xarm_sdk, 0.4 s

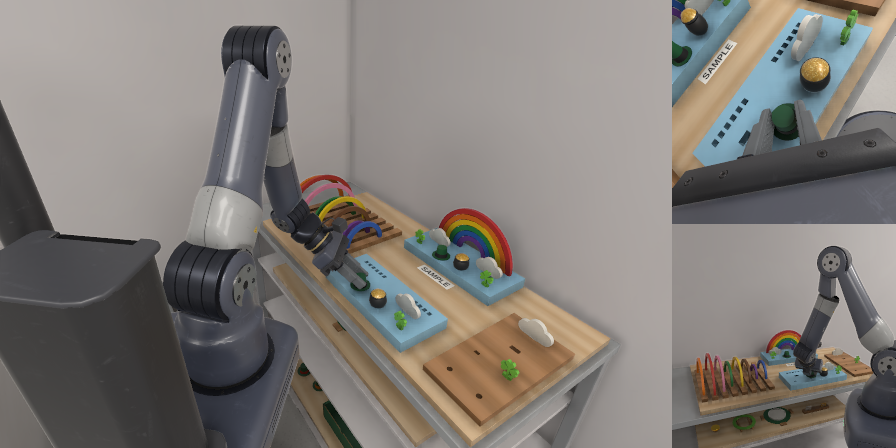R 345 -204 79, -3 -72 -69, -100 5 0, 28. Base. Camera -393 -279 640, 86 15 -49, 17 -99 -1
arm.set_servo_cartesian([345.0, -204.1, 78.6, -179.8, -46.4, -92.9])
arm.set_gripper_position(217)
base.move(0.0, 0.0, 0.0)

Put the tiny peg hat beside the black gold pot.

arm.set_servo_cartesian([345.1, -204.5, 66.2, -179.8, -46.4, -92.8])
arm.set_gripper_position(0)
